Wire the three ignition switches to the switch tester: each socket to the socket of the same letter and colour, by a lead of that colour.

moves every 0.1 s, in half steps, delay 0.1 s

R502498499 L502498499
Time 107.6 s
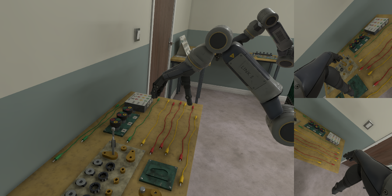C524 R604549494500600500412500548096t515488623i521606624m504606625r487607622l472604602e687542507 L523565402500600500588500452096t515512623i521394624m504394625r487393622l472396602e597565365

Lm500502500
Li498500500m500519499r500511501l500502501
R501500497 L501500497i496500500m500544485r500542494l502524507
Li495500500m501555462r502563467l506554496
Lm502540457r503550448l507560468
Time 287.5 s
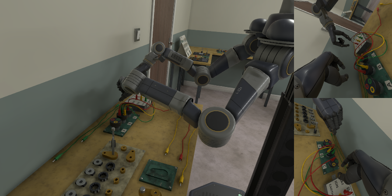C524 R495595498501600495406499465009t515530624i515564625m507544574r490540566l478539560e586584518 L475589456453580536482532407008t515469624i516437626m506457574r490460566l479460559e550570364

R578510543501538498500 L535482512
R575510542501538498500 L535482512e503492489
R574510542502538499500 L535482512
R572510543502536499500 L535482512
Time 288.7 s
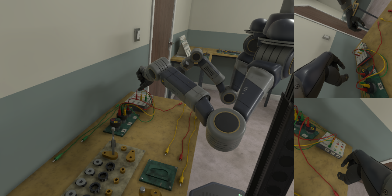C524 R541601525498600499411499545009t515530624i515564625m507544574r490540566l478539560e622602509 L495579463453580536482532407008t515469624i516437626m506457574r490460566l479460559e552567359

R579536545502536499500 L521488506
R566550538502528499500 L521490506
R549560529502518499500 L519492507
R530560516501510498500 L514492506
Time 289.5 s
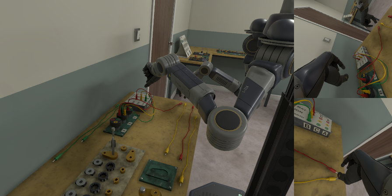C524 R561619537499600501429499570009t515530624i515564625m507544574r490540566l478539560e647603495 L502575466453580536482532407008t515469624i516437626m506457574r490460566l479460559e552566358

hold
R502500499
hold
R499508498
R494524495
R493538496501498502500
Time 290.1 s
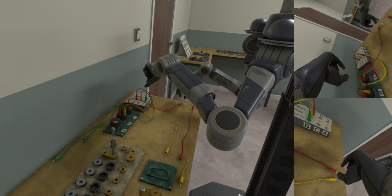C524 R561620537499600501429499570009t515530624i515564625m507544574r490540566l478539560e647603495 L502575466453580537482532407008t515469624i516437626m506457574r490460566l479460559e552566358

R495542497
R499536498
R501526498
R502516499
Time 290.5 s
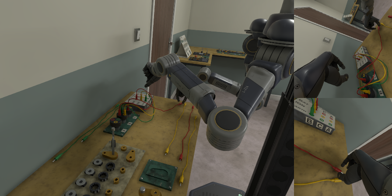C524 R560628537498600501428498569009t515530624i515564625m507544574r490540566l478539560e650602493 L502575466453580537482532407008t515469624i516437626m506457574r490460566l479460559e552566358

hold
hold
hold
Rt500504500i500498500
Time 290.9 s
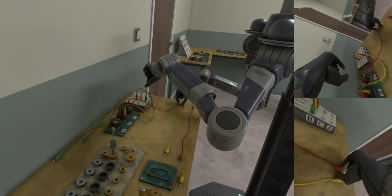C524 R560630536498600501428498569010t515529624i515564625m507544574r490540566l478539560e651602493 L502575466453580537482532407008t515469624i516437626m506457574r490460566l479460559e552566358

Ri500497500
Rt500505500i500497500
R501504502t500505500i500496500
Rt500505500
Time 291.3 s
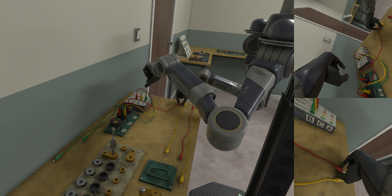C524 R560630536498600501428498569006t515532625i515562625m507544574r490540566l478539560e651602493 L502575466453580537482532407008t515469624i516437626m506457574r490460566l479460559e552566358

R502504501t500506500i500496501
Rt500506499i500496500
Rt500503499
Rt501506498i501495498m500500499
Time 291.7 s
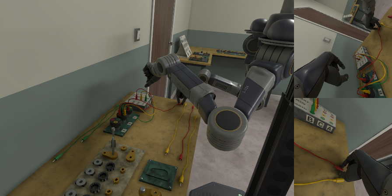C524 R560630536498600501428498569001t515535625i516559626m507544574r490540566l478539560e650602493 L502575465453580537482532407008t515469624i516437626m506457574r490460566l479460559e552566358

Rt501510497i502491497m500500497r500501498l501500498
Rt501514496i502489496r500500497
Rt501513496m500500497l501500497
R502498501m500500497r500500497
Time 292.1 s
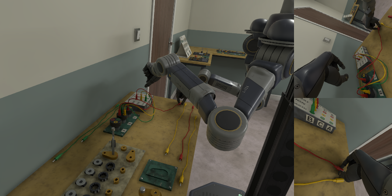C524 R560630536498600501428498569000t515536625i516557625m507544572r490540564l479539558e651602493 L502575466453580537482532407008t515469624i516437626m506457574r490460566l479460559e552566358

R502480501m500500497r500500497l501500498 L502498508
R500456500501500502500m500500497r500500497l500500498 L502496512
R499434496497496503500 L503494516
R496424495493490504500i502489496m500500497r500500497l500500498 L504492520
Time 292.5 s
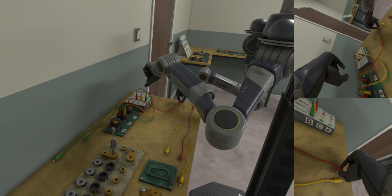C524 R559626537498600501428497569000t515536624i516557625m507544568r491540561l479540555e649602493 L502575467453580537482532407008t515469624i516437626m506457574r490460566l479460559e551565359

R491430497486484510500 L503492524500500500500
R486440494481478514500t502512496m500500497r499501498l500501498 L502492527
R481450491479474515500 L501490531e477484520
R478456490479472515500m500501498r499501499l500501498 L502490533
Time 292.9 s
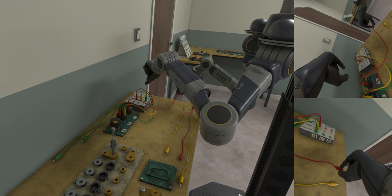C524 R557611535491599491421498561000t515536624i517557625m507544565r491540558l479540553e641603497 L502574472453580536483532407008t515469624i516437626m506457574r490460566l479460559e547564362

R476462489479472515500 L502490535
R473468487479474515500m500501499r500501499l500501499 L503488537
R471472486479474515500 L503488539
R471476486479474515500 L504490541
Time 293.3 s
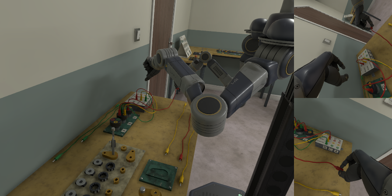C524 R550601531484594471409497541000t515537624i517557625m507545563r490541557l478541551e631603504 L502571481453580536482532407008t515469624i516437626m506457574r490460566l479460559e540561369

R470478484479474515500r500502499 L501490539
R468480485479474515500 L503490539
R466484483479474515500 L503492539e478486532
R466486483479474515500 L506492540
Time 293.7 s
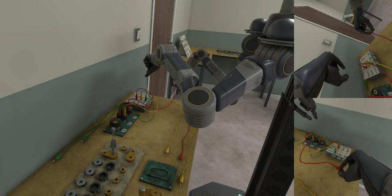C524 R542596527481586453403491522000t515537624i517557625m507546563r490543556l478542551e624602510 L502569490453580536482532407008t515469624i516437626m506457574r490460566l479460559e536558376

R466486483479474515500 L506494540
R466486483479474515500 L507496538
R465488481479474515500 L509502535
R464488479479474515500 L512504532
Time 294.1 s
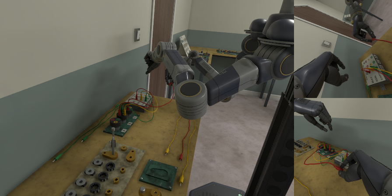C524 R535594523484577439401484506000t515537624i517557625m507546563r490543556l478542551e619601514 L502569498453581536483532407008t515469624i516437626m506457574r490460566l479460559e533557382

R463488480479474515500 L513508528
R461486481479476515500 L515512521
R461486481479476515500 L515516514
R459486477479474515500 L515518508500500500500
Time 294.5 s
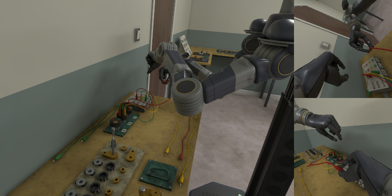C524 R525590518490563423405471488000t515537624i517557625m507546563r490543556l478542551e609597520 L505571505453580536483532407008t515469624i516437626m506457574r490460566l479460559e532559388

R457486475479474515500t503512496i501489496 L514516504
R455484476481476514500 L513514500e502502499
R458484477483478513500 L510512499e504504499
R464488479486482510500 L508510498e504508501
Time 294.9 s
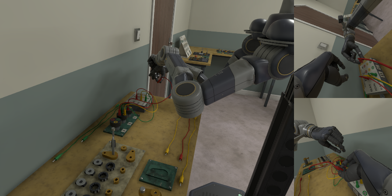C524 R517587513500551414411460477000t516536624i516557625m507546563r490543556l478542551e601592523 L507575506453581536483532407008t515469624i516437626m506457574r490460566l479460559e533560388

R479494487491490505500 Le501504504
L504500499
hold
R504498499
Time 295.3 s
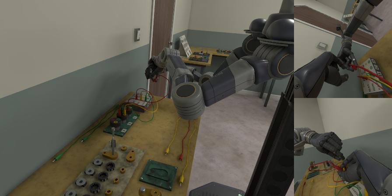C524 R511585511505545411416454472000t516536624i516557625m507546563r490543556l478542551e594587525 L508576506453581536483532407008t515469624i516437626m506457574r490460566l479460559e533561388

hold
hold
R501500498 L501500498
R501500498 L501500496
L501500498
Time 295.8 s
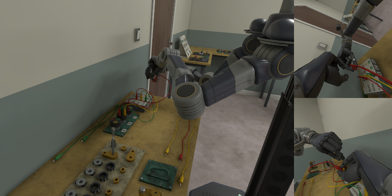C524 R512585510505545411416454472000t516536624i516557625m507546563r490543556l478542551e594587525 L508576506453580536483532407008t515469624i516437626m506457574r490460566l479460559e534561388

hold
hold
L521510500503500503500
L540520500506500506500
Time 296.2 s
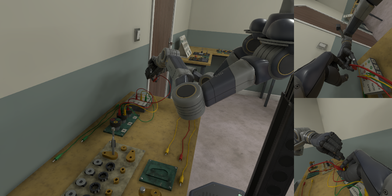C524 R511586510505545411415454472000t516536624i516557625m507546563r490543556l478542551e594587525 L509577505452580537482533407008t515469624i516437626m506457574r490460566l479460559e534563387

L540520500
L531514499
L516508499501500502500
L506502500
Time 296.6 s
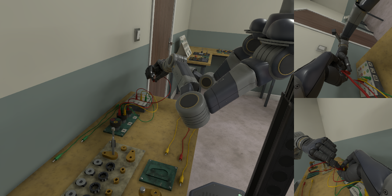C524 R512585510505545411416454472000t516536624i516557625m507546563r490543556l478542551e594587525 L516581506451578539482534408008t515469624i516437626m506457574r490460566l479460559e538568387

hold
R501498498
Lt500496500i500505500
hold
Lt500496500i500506500
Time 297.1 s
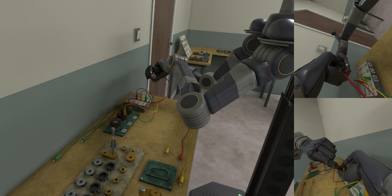C524 R511585510505545411416454472000t516536624i516557625m507546563r490543556l478542551e594587525 L516581506450578539481534408005t515468624i516439626m506457574r490460566l479460559e538569387

Lt500496500i501506500
Rt501512496 Lt500496500i501506500
Lt500501500i501506500
Lt500496499i500505498m500500499r500500499
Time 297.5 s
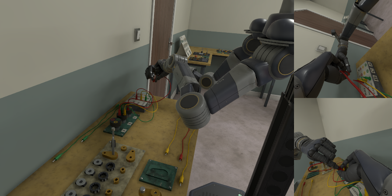C524 R511585510505545411415454472000t515537624i516557625m507546563r490543556l478542551e594587525 L516581506450578539481534408000t515465625i516445626m506457574r490460566l479460559e538569387

Lt501492497i501507497m500500497r500500497l500500497
Lt501490497i501504498
Lt500488497i501508497m500500497r500500497
Lm500500497r500500497l501499498
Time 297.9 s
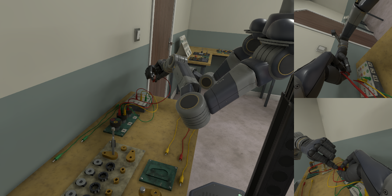C524 R511585510505545411416454472000t515537624i516557625m507546563r490543556l478542551e594587525 L516581506450578539481534408000t515465625i517449625m506457571r490460563l479460557e538569387

Lt500487497m500500497l501499498
Lt501486497i501508497m500500497r500500497l500499498
Rt501511497
Rt501505498i501495498 Lm500500497r500499498l500500498
Rt500499500i500501500
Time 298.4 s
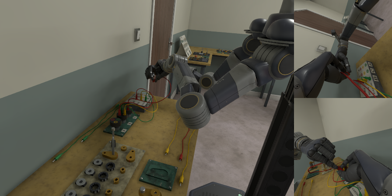C524 R511585510505545411415454472000t515536625i516557625m507546563r490543556l478542551e594587525 L516581506450578539481534408000t515466626i517450625m506457567r490460559l478459554e538569387

Rt500498500i500502500 Lt501485496i502509497m500499498r500499498
Rt500497500i500502500
Rt500497500i499503500 Lt501487497i501507498r500499500
Rt500497500i499503500 Lt501489497i500507498m500500502r500500501l500500501
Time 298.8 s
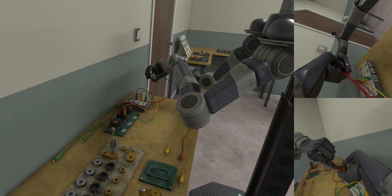C524 R511585510505545411416454472004t515534624i516560625m507546563r490543556l478542551e594587525 L516581506450578539481534408000t514465626i518449625m506456565r490458558l479459553e538569387

Lr500500502
Rt500498500i500501500m500500502r500499502l500499501 Lm500500502
Rm500498506r500497503l500500503 Ll501500501
Rm500499504r500499505l500499504
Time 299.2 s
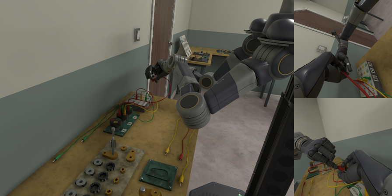C524 R511585510505545411416454472008t515531625i515563626m507545564r490542557l478541552e594587525 L516581506450578539481534408000t513465626i517449626m506456567r490458560l478459554e538569387

R500492515m499499507r500499503l501497504
R500482540r500500502l501498504
R498478555508500506500m500500505r500500502l501499504 L494500506499494496500
R496482556519500513500r500500502 L483502520497488489500
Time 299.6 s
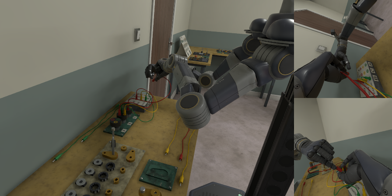C524 R511584514505545411415454472008t515530624i515563626m506543571r490541561l478539556e593585527 L516581506450578539481534408000t513465626i517449626m506456567r490458560l479459554e538569387

R496488549524500518500m500500502r500500502 L475504528497484484500
R496496543527500519500r500500502 L471502530497480482500
R495500537529500520500r500500502 L471502530496478480500
R493504531529500520500r500500502 L473502529496476480500
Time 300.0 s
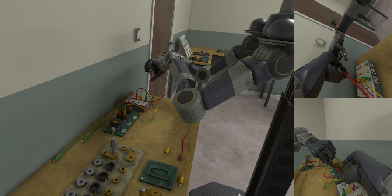C524 R509582527498562421422449463008t515530624i515563626m506543574r490541564l479539559e590578535 L510582512456585530499532405000t513465626i517449626m506456567r490458560l479459554e535567399

R494506529529502520500 L475502527496476480500e487480548
R496506528529500520500r500499501 L475502527498478480500
R496508528529500520500 L474502525498478480500
R494508527527500521500 L474502525496478480500
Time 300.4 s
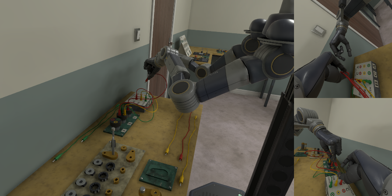C524 R507584534488575435429448453008t515530624i515563626m506543574r490541566l479539559e590577538 L504583517465591521518529406000t513465626i517449626m506456567r490458560l479459554e534564407

R495508525527500521500 L474504525496478480500
R495508525529500520500 L476506524496478480500
R496508526529500520500 L475508522496476480500
R496508526529500520500 L477512522498476480500
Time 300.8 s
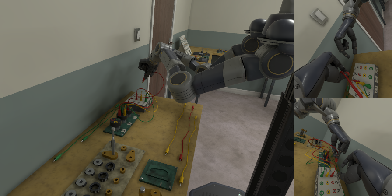C524 R505587542474585455439449440008t515530624i515563626m506543574r490540566l479539559e591576540 L498585524479597512541520411000t513465626i517449626m506456567r490458560l479459554e533559420

R495510525529500520500 L477518522498478480500
R495510525529500520500 L477522520496478480500
R496512526527502521500 L478526517496478480500
R494510529527500521500 L482532516496478480500
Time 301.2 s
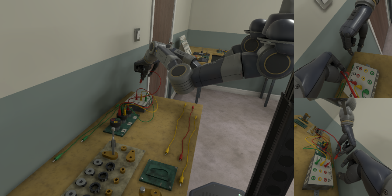C524 R503590548462588472446454430008t515530624i515563626m506543574r490540566l479539559e593578540 L494589528492599507556511418000t513465626i517449626m506456567r490458560l479459554e535555428

R495512531529500520500e513502509 L486540510497480482500
R493512531529500520500 L493546504498486488500
R493514531527500519500 L496546501500492494500
R492512530524500518500 L499540498
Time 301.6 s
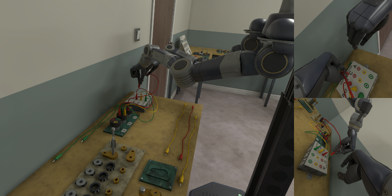C524 R501593558446584493453463420008t515530624i515563626m506543574r490540566l479539559e597579541 L491600531505600504569500427000t513465626i517449626m506456567r490458560l479459554e539554438

R496508522516500512500 L501526498
R500502508508500506500
hold
hold
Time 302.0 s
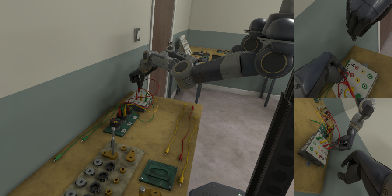C524 R499595562440580501456468416008t515530624i515563626m506543574r490540566l479539559e597580541 L490604531505600505569500428000t513465626i517449626m506456567r490458560l479459554e540555438

hold
hold
hold
R501498496 L503496495
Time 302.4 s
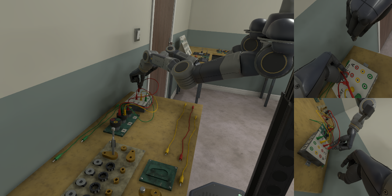C524 R499594562440580501456468416008t515530624i515563626m506543574r490540566l479539559e597580541 L490604531505600505569500428000t513465626i517449626m506456567r490458560l479459554e540555438

hold
hold
hold
L501506498499500496500
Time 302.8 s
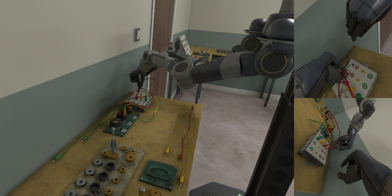C524 R499594562440580501456468416008t515530624i515563626m506543574r490540566l479539559e597580541 L490604531505600505569500428000t513465626i517449626m506456567r490458560l479459554e539555438

L502512499498500494500
L503514503498500494500
L503514503496500495500
L504512499
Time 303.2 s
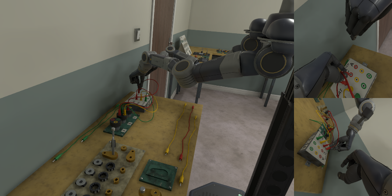C524 R499595562440580501455468416008t515530624i515563626m506543574r490540566l479539559e597580541 L491607532509600503569496428000t513465626i517449626m506456567r490458560l479459554e541554441

L503508497
L503508495
L503508495
L503510495
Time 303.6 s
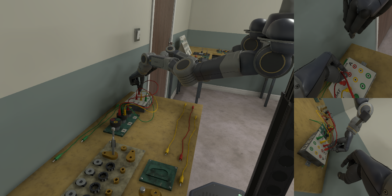C524 R499594562440580501455468416008t515530624i515563626m506543574r490540566l479539559e597580541 L491610532510599502569495428000t513465626i517449626m506456567r490458560l479459554e542554443

L503510495
L503506495
L503504495
R501498496
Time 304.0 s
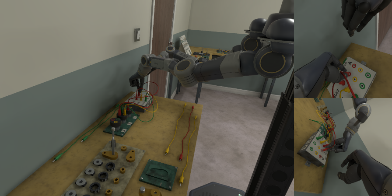C524 R499594562440580501456468416008t515530624i515563626m506543574r490540566l479539559e597580541 L491611532510599502569495428000t513465626i517449626m506456567r490458560l479459554e542554443

Lt502488497m500501501
L503502495t502487497i501509497
L502510493i502510496m500500499r500500499l500500499
L503518491t503486496m500499498r500500498
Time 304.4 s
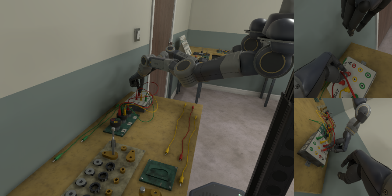C524 R499594562440580501455468416008t515530624i515563626m506543574r490540566l479539559e597580541 L491612532510599502569495428000t513464626i517449626m506457568r490458560l479459554e543555443

L503522491l500500498
L503526489499500498500m500500498r499499499
L502528487l500499499
L502528485
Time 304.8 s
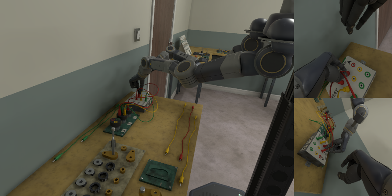C524 R500594562440580501456468416008t515530624i515563626m506543574r490540566l479539559e597580541 L491614532510599503569496427000t514463625i517447626m506456566r490458558l479459553e543556443

L502528485
hold
L501520489
L502512493
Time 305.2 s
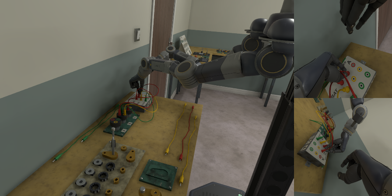C524 R500594562440580501456468416008t515530624i515563626m506543574r490540566l479539559e597580541 L491614532510599504569496427000t514463625i517447626m506456565r490458558l478459552e543556443

L503504495
L501498498
L501496498
L503496497
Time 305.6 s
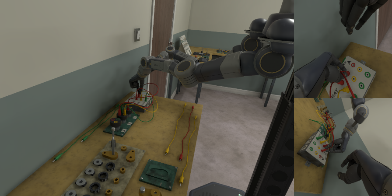C524 R499595562440580501456468416008t515530624i515563626m506543574r490540566l479539559e597580541 L491613532511599502569494428000t514463625i517447626m506456565r490458558l478459552e543555444

Lt502489497i501511497r500500499
Lt502491497i501509497m500500501r500501500l501501501
Li501509497m500500502r500501501
Lt502495498i500504498m500500503r500500502l500500502
Lt502502499i499496500m500500506r500500504l500500503
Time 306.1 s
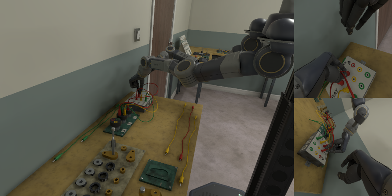C524 R499594562440580501455468416008t515530624i515563626m506543574r490540566l479539559e597580541 L491613532511599502569494428000t513463625i517447626m506456566r490458558l479459553e543555444

Lt502506499i499490499m500500506r500501503l500501503
Lt502507499i499489499m500499504r500500502l501502504
Lm500500502r500500502
Li499497500m500500502r500500502l501501503
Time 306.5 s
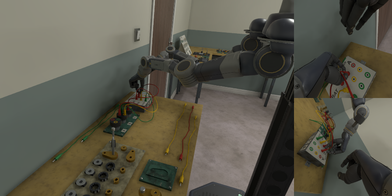C524 R499594562440580501456468416008t515530624i515563626m506543574r490540566l479539559e597580541 L491613532511599502569494428008t515469624i516438625m506455572r490459562l479461557e543555444

Lr500500502
R503498497 L500494494t500500501m500501501r500500502l500500501
R508494491 L493476483
R513490488 L485452471r500501501e475488472
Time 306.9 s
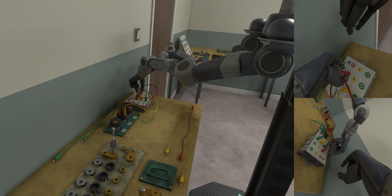C524 R500594562440580501455468416008t515530624i515563626m506543574r490540566l479539559e598581540 L490612532511599502569494428010t515471624i515436625m506456574r490459565l479461559e542555443

R516488483 L489428464r500501501
R517488480 L501418454500498500500
R521488479 L516438435500494500500
R523486480 L526468415499492502500
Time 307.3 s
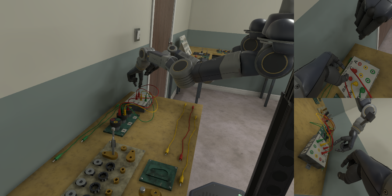C524 R503592558440580501455468416008t515530624i515563626m506543574r490540566l479539559e600584538 L489597523510599503570495429009t515471625i515436625m506457574r490460566l478461559e535555429

R522484477 L532488405499490502500
R523482474 L532500400498490501500e497540407
R525484473 L534508400498488501500e506540410
R526484475 L534510400498488501500e516542416
